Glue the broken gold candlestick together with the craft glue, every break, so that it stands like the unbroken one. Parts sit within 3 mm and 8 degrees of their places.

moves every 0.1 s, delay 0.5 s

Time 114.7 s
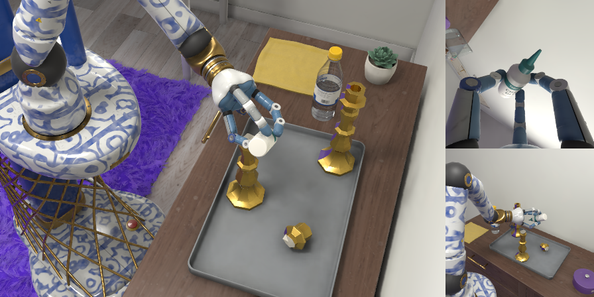C551 R519681407552514416564428528035t500465648i518510647m482511647e431608465

R497504503498501502500
R498502502
hold
hold
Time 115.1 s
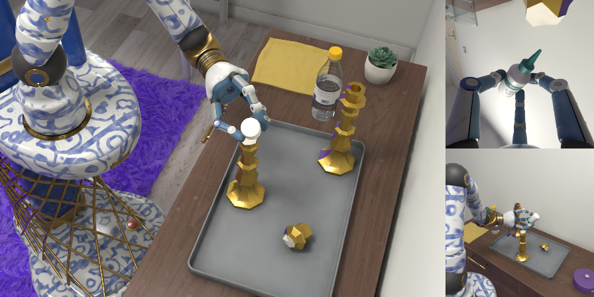C551 R515684414548509413582460541035t500465648i518510647m482511647e435610469

hold
hold
R498504496
R498507492
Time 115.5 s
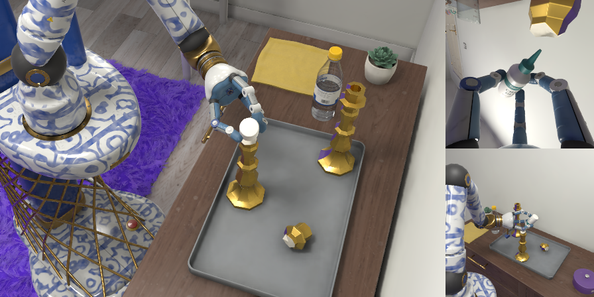C551 R514686415547508412584466542035t500465648i518511647m482511647e437611470

R498508494
R498507499
R498506502
R499504502
R501502502
R503500501
